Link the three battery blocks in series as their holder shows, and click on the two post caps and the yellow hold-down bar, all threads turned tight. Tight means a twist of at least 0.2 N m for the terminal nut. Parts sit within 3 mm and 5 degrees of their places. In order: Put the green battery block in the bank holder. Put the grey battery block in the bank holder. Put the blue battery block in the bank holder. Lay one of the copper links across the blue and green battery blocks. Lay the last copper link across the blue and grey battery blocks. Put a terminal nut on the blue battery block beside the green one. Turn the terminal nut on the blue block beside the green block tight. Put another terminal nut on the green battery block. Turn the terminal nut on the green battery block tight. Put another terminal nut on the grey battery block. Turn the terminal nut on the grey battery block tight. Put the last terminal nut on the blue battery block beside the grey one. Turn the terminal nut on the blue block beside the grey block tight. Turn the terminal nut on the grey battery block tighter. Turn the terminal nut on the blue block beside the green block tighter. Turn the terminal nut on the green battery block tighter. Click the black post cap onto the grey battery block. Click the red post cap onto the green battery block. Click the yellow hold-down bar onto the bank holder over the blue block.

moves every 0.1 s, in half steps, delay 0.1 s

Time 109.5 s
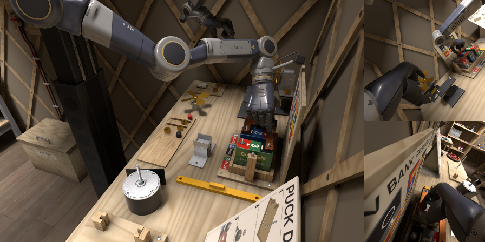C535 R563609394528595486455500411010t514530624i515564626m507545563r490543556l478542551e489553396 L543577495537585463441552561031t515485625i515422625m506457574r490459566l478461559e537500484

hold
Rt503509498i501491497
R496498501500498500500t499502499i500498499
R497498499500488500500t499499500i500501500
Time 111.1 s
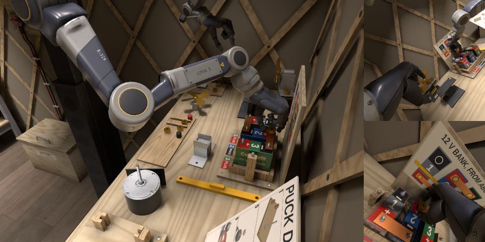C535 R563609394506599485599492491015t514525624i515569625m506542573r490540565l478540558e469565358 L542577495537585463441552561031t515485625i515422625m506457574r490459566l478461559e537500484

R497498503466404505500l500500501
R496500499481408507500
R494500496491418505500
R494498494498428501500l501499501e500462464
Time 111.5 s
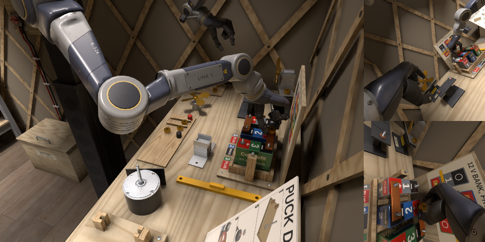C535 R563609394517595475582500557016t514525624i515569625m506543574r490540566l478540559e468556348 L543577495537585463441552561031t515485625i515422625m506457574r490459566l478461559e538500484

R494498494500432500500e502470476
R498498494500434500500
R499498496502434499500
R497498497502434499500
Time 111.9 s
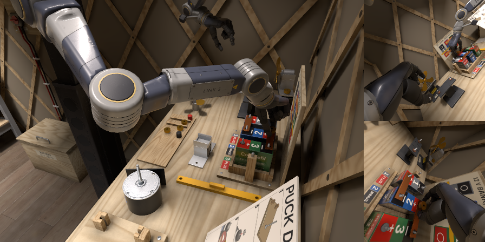C535 R563609393528595486544500590016t514525624i515569625m506543574r490540566l479539560e469552345 L543577495537585463441552561031t515485625i515422625m506457574r490459566l478461559e538500484

R497498497500434500500
R497496499500438500500
R496496501502460499500
hold
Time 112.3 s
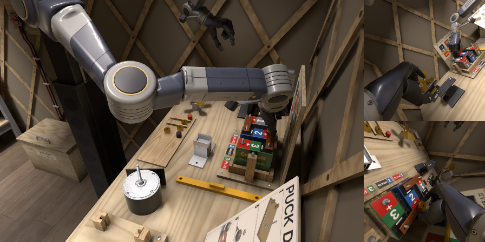C535 R563609394531595500504499600016t514525624i515569625m506543574r490540566l479539560e475551350 L543577495537585463441552561031t515485625i515422625m506457574r490459566l478461559e538500484

hold
hold
hold
hold
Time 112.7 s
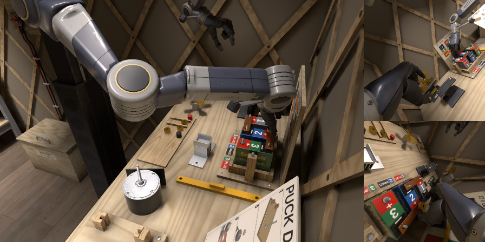C535 R563609394531595500503499600016t514525624i515569625m506543574r490540566l479539560e475551350 L543577495537585463441552561031t515485625i515422625m506457574r490459566l478461559e538500484

R499500498
hold
R497498499500498500500
hold
hold
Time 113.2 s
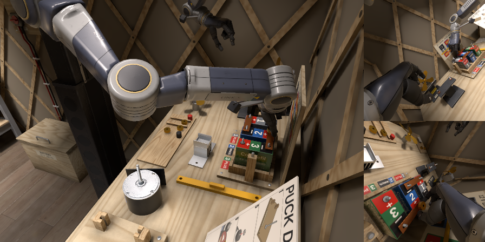C535 R563609393531595500502499600016t514525624i515569625m506543574r490540566l479539560e476550351 L543577495537585463441552561031t515485625i515422625m506457574r490459566l478461559e538500484

Rt500503500i500497500
R496500501500502500500t500504500i500496500
R496500501500504500500t500504500i500496500
R496498499500504500500t500504500i500496500
R496498499500510500500t501501500i500498500
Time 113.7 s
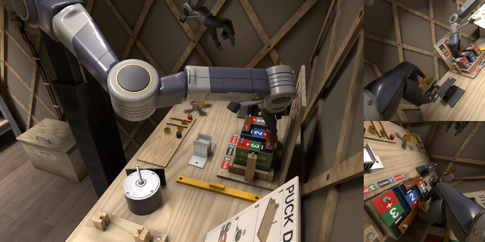C535 R563609394531595500504499600011t514528624i515566625m506543574r490540566l479539560e475551350 L543577495537585463441552561031t515485625i515422625m506457574r490459566l478461559e538500484

R496498501500522500500t501506498i501494498m500500499r500500499l500500499e489502487
R498500501498542501500t502511497i502489497m500500497r500500497l500500497
R498500501498562501500t502513496i502488496l501500497
R497498503500570500500t502512497m500500497r500500497e473512482
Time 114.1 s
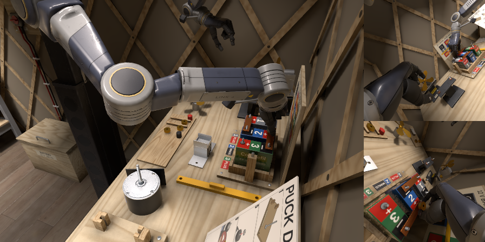C535 R563609393529595491528500596009t514530624i516565625m507544572r491540564l479539558e471552346 L543577495537585463441552561031t515485625i515422625m506457574r490459566l478461559e537500484

R498498505502570499500i501488497m500500497r500500497l501500497e476534504
R499498504500572500500m500500497e484540520
R499498503500576500500t503512497m500500497r500500497l500500498
R501498502499576498500m500500497r499500497l500500498
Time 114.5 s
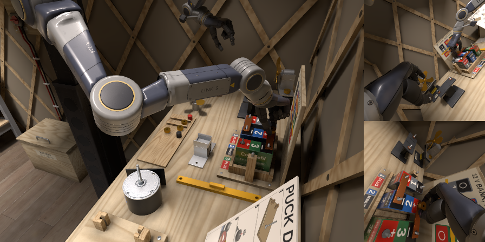C535 R563609394520595478573500568009t513530624i515564625m507544568r491540560l480539555e467559349 L543577495537585463441552561031t515485625i515422625m506457574r490459566l478461559e537500484

R503498501505582502500
R502498499515592506500m500500497r500501498l500501498
R502498495529598505500e521516548
R499498492542598498500
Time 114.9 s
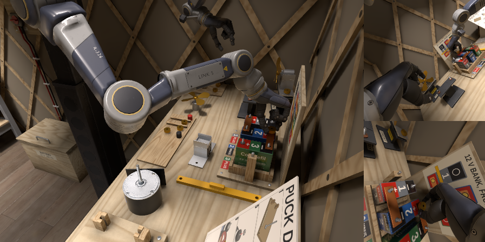C535 R563609394503598479600499510009t514530624i515564625m507544565r490540558l479540552e471564359 L543577495537585463441552561031t515485625i515422625m506457574r490459566l478461559e537500484

R497498492534598495500t503512497m500501498r499501499l500501499
R496498495520598495500e530500551
R495500498513598494500
R493500498513598487500r500502499l500501499
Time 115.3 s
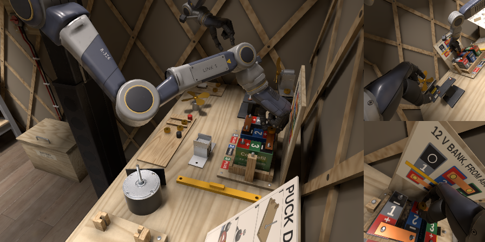C535 R563609393500600501579500439010t514530624i515564625m507545563r490541557l478541551e475565369 L543577495537585463441552561031t515485625i515422625m506457574r490459566l478461559e537500484

R491498499514598478500e524494551
R491500499514598472500e521492550
R490500501509596470500e527486559
R492500503501596472500e536472572
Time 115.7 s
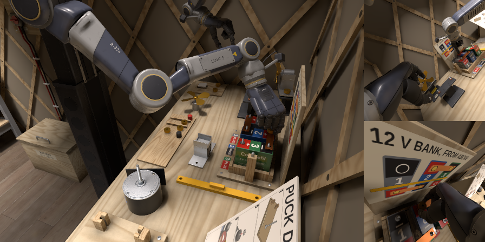C535 R563609393520598504517500401010t515530624i515564625m507545562r490543556l478542551e480564381 L543577495537585463441552561031t515485625i515422625m506457574r490459566l478461559e538500484

R497500503499586484500e544456578
R499500503500572494500
R497498503501546497500
R496498501500518500500
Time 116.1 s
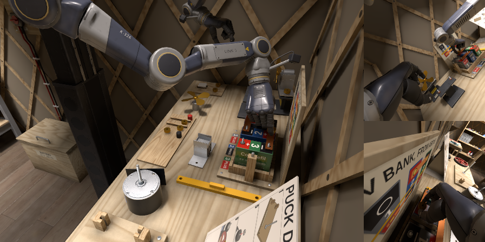C535 R563609394528595487458500409009t514530624i515564625m507545562r490543556l478542551e489554396 L543577495537585463441552561031t515485625i515422625m506457574r490459566l478461559e537500484

hold
hold
R495498498502496499500t502510497i502489497
R497500497500490500500t501505499i501495499
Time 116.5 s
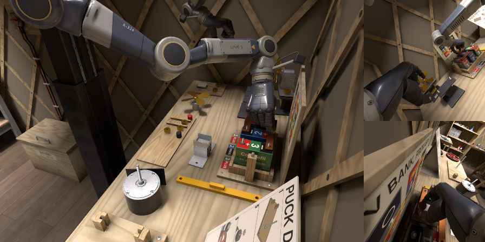C535 R563609394527595487455500411009t515530624i515564625m507545562r490543556l478542551e489554396 L543577495537585463441552561031t515485625i515422625m506457574r490459566l478461559e537500484

R496500495499470498500t499500500i500501500
R496498495500446500500t500498500i500502500
R497498492501424510500t500497500i500502500
R500498494499408522500i500502500e464528428
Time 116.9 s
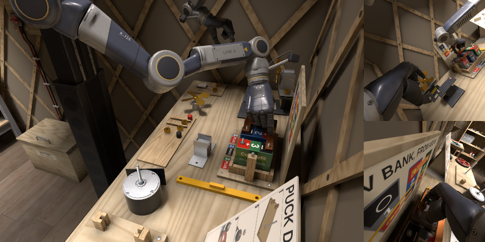C535 R563609394529596495484500401012t515528624i515567626m507545562r490543556l478542551e482563385 L543577495537585463441552561031t515485625i515422625m506457574r490459566l478461559e537500484

R503498497489402529500
R504498501478402529500t500499500m500499503r500499502l500499502
R501500502477402519500t500499500m500499505r500498504l500498504e472510442
R498498501482400510500m500500506r500499504l500499503
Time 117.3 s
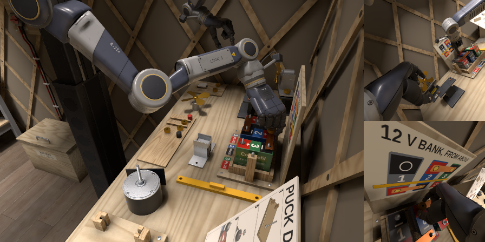C535 R563609394509600500555495417015t515526624i515569626m507544564r490542557l478541552e476566371 L543577495537585463441552561031t515485625i515422625m506457574r490459566l478461559e538500484

R496498499484400508500m500500506l501499505
R496498499479402507500m499500505r500499505e469496441
R497498503469404509500m499499504r500499505l501499504
R498500505458404508500m500500502r500499505
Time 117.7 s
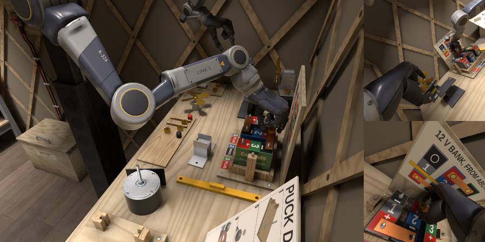C535 R563609394506599489597492479015t515526624i515569626m506544571r490540562l479539557e469565359 L542577495537585463441552561031t515485625i515422625m506457574r490459566l478461559e537500484

R498500505464406506500m500500502r500500502l500500502e501464453
R496498499479408505500r500500501l500500501
R492498496491414505500
R494498494497424503500
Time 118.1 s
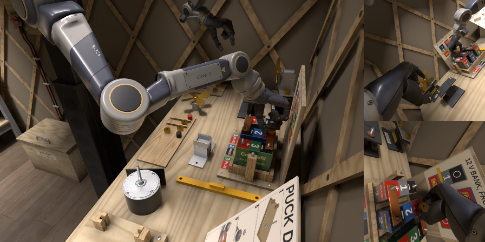C535 R563609394516595474587499549015t515526624i515569626m506543573r490540566l479539559e468557348 L543577495537585463441552561031t515485625i515422625m506457574r490459566l478461559e537500484

R495498493500430500500
R496498495502432499500
R499498496500432500500
R497498499500430500500
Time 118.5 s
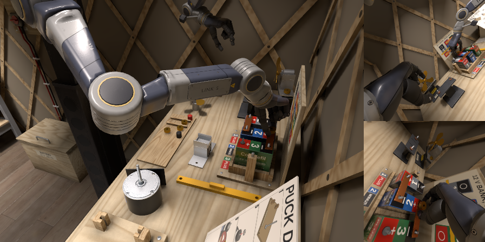C535 R562609393526595485550500587015t515526624i515569626m506543574r490540566l479539559e469553345 L543577495537585463441552561031t515485625i515422625m506457574r490459566l478461559e537500484

R497498497502432499500
R497498497502436499500
R496498501502456499500
hold
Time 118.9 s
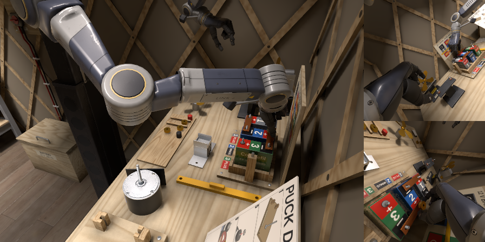C535 R563609393531595500504499600015t515526624i515569626m506543574r490540566l479539559e476551351 L543577495537585463441552561031t515485625i515422625m506457574r490459566l478461559e537500484

R497498499
R497496499497500499500
hold
R497500499500500500500
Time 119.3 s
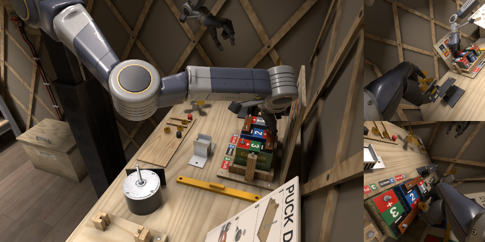C535 R563609394531595500500500600015t515526624i515569626m506543574r490540566l479539559e476551351 L543577495537585463441552561031t515485625i515422625m506457574r490459566l478461559e538500484

R497500499
Rt500502500i500496500
Rt500505500i500494500
Ri500494500
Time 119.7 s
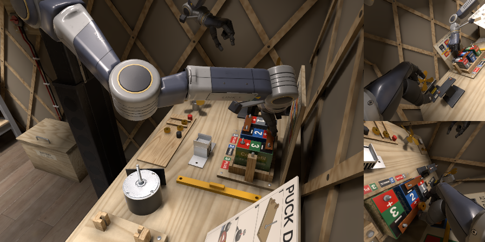C535 R563609394531595501500499600013t515527624i515567626m506543574r490540566l479539559e476551351 L543577495537585463441552561031t515485625i515422625m506457574r490459566l478461559e537500484

R497500499500502500500t500504500i500493500
R497500499500504500500t501503499i501494498
R497500499500510500500t501508498i502490497m500500498r500500498l500500498
R497500499500518500500t501513496i502486495m500500497r500500497l501500497e487500487
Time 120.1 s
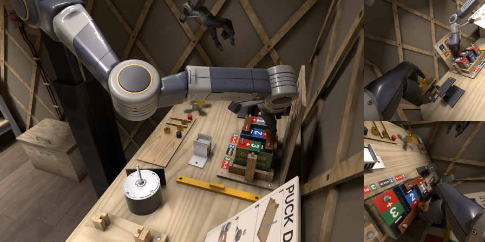C535 R563609394531595500502499600010t515529624i515564626m506543574r490540566l479539559e475551351 L543577495537585463441552561031t515485625i515422625m506457574r490459566l478461559e537500484

R497500499500538500500m500500497r500500497
R498500501498560501500t502512497m500500497r500500497l501501497
R496500501500570500500m500500497r500500497
R497500503500572500500m500500497r500500497l500500498e470532500
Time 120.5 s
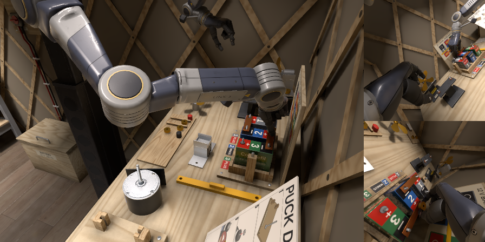C535 R563609394528595489536500593009t514530624i515564626m506544570r490540562l479540556e469553346 L543577495537585463441552561031t515485625i515422625m506457574r490459566l478461559e537500484

R499500503500572500500m500500497r500500497l500500498e477546520
R499498503500574500500
R501498502500576500500m500500497r500501498l500501498
R500498500504582501500
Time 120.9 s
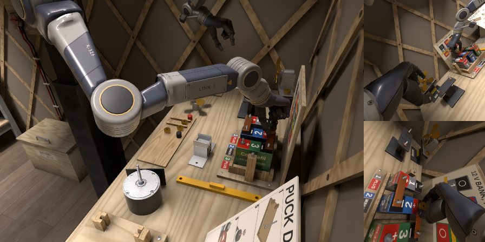C535 R563609394518595476580500561009t514530624i515564626m506544566r490540559l479540553e467561351 L543577495537585463441552561031t515485625i515422625m506457574r490459566l478461559e537500484

R501498497512590504500
R502498495525596506500m500501498r499501499l500501499
R499498492539600501500e514516542
R497498492539600495500e513512538
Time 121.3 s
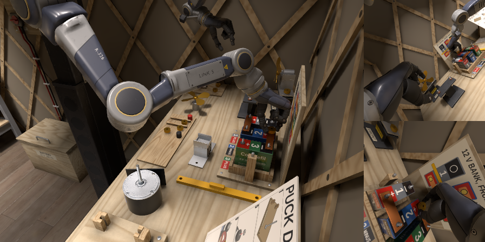C535 R563609394500599484600499496009t515529624i515564625m506544564r490541557l478541552e470566361 L543577495537585463441552561031t515485625i515422625m506457574r490459566l478461559e537500484

R495500493523598494500r500501499e525502547
R494500496514598493500e533494554
R493498498513598487500
R491498499512598481500
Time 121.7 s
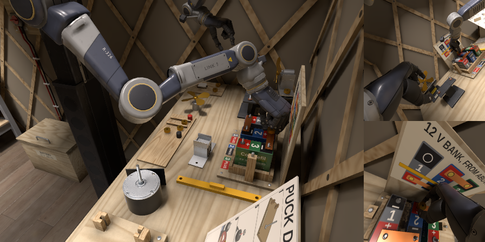C535 R563609393502600503570500429010t515529624i515564625m506545563r490542556l478542551e476566372 L543577495537585463441552561031t515485625i515422625m506457574r490459566l478461559e538500484

R491500499514598474500
R490500501510598469500e527488554
R491500503503598472500e537472565
R495500504499590479500e545456575
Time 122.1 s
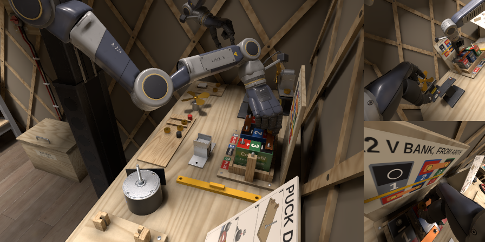C535 R562609393525597501502500400010t515529624i515563625m506545563r490542556l478542551e482563385 L543577495537585463441552561031t515485625i515422625m506457574r490459566l478461559e537500484

R499500504499574490500
R499498503499550498500
R496498501500524500500
R496500499502506499500
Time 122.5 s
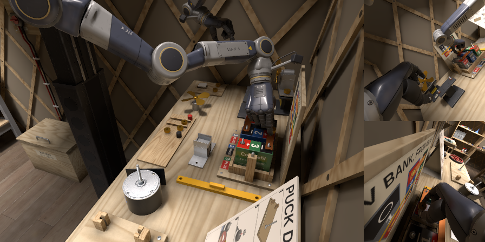C535 R562609394528595486456500410010t514529624i515563625m506545563r490542556l478542551e489553397 L543577495537585463441552561031t515485625i515422625m506457574r490459566l478461559e538500484

hold
R497498499
R497498499500498500500t501506498i501494498
R497498499500496500500t499500500i500501500
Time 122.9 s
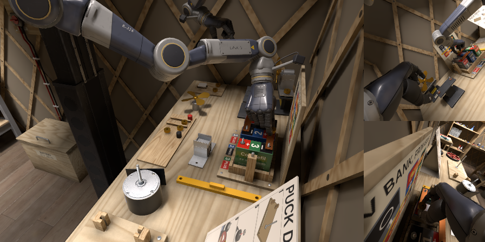C535 R562609394528595487455500411010t515529624i515563625m506545563r490542556l478542551e489554397 L543577495537585463441552561031t515485625i515422625m506457574r490459566l478461559e538500484

R497498497500480500500t500498500i500501500
R496500495500456500500t500497500i500502500
R495500493501434504500t500496500i500502500
R498498494500416517500
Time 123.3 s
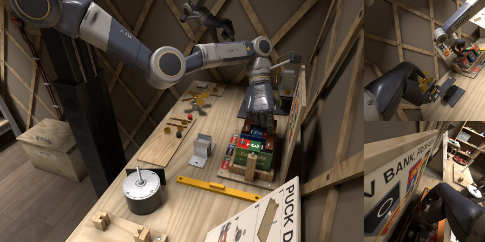C535 R563609394529595493477500403014t515527624i515567626m506545563r490542556l478542551e482563387 L543577495536585463441552561031t515485625i515422625m506457574r490459566l478461559e538500484

R502496495494406525500t500499500m500500501r500500501l500500501e471520436
R504496499484402529500m500499505r500499502
R503498501477402525500m500498507r500498506l501498505
R501498502479402514500m500499507r500499504l500499503e467512442
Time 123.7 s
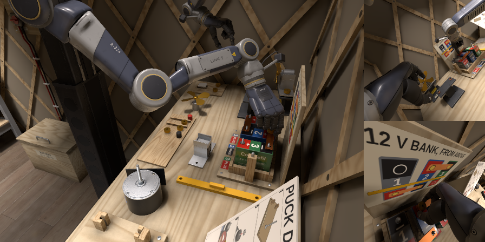C535 R563609393511599501547496412016t514525624i515568626m507544566r490541558l478541552e476566374 L543577495537585463441552561031t515485625i515422625m506457574r490459566l478461559e538500484

R498500501482402508500m500500505l500499502
R496498499482402508500m500501504r500500502l501498503
R496498501475402508500m500500502e474492443
R498500505463404509500m500500502r500500502
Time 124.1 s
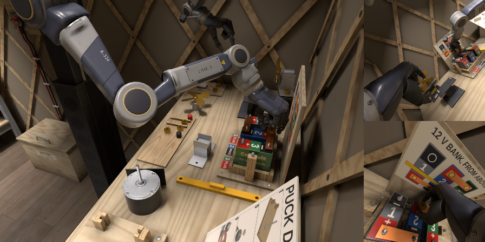C535 R563609394505599491595492469015t514525624i515568626m507543573r490540562l479539557e468567361 L543577495537585463441552561031t515485625i515422625m506457574r490459566l478461559e538500484

R498500505460404507500r500500502l500500501
R495500504473404507500r500500502l500501501e497464448
R493500498485408505500r500500502
R494498494492420503500l500501501
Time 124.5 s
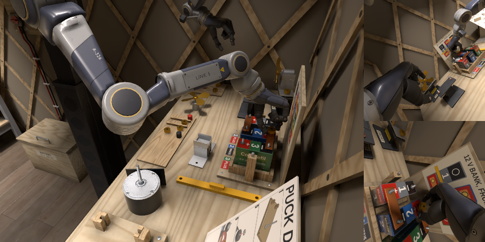C535 R563609394514596474591499542015t514525624i515568626m507543574r490540565l479539559e467560350 L543577495537585463441552561031t515485625i515422625m506457574r490459566l478461559e537500484

R495498493498428501500l500500501
R495498493501432502500
R496498495502432499500
R499498496502430499500
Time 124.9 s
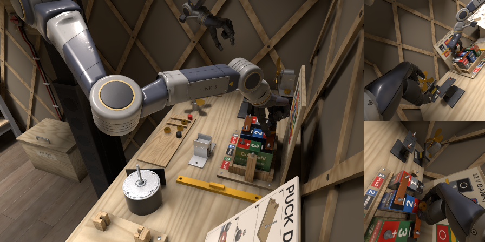C535 R562609393525595483555501583015t514525624i515568626m507543574r490540566l479539560e468555346 L543577495537585463441552561031t515485625i515422625m506457574r490459566l478461559e537500484

R497498497500432500500
R497496499500434500500
R497498499502446499500
R498496501502472499500
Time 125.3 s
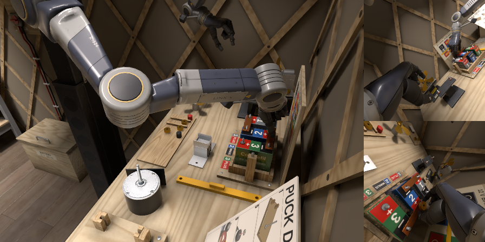C535 R563609393530595498508500600015t514525624i515568626m507543574r490540566l479539560e475552351 L543577495537585463441552561031t515485625i515422625m506457574r490459566l478461559e537500484

R496498501
hold
hold
Rt500505500i500494500
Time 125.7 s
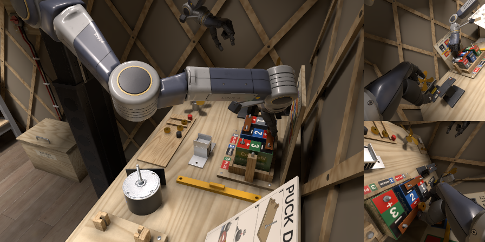C535 R563609394531595500501499600015t514525624i515568626m507543574r490540566l479539560e476552352 L543577495537585463441552561031t515485625i515422625m506457574r490459566l478461559e538500484

R497500499500502500500
Ri501493500
R496498499499504498500t501502500i501496499
R496498499499512498500t501506498i501491497m500501499r500500499l500500499
